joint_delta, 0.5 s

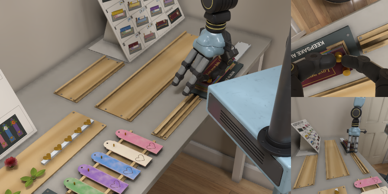R joints -4 27 3 144 4 9 -92, 438 52 52, -1 3 -100, -9 100 3, 8, tips 0 -18 158, 30 109 170, 0 13 161, -30 109 170. Torso joints 516. Camera -551 719 853, 73 -33 -60, -41 -91 -1

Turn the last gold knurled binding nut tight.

R384500382510825486849492t500508495i500493504m500487492r500495503
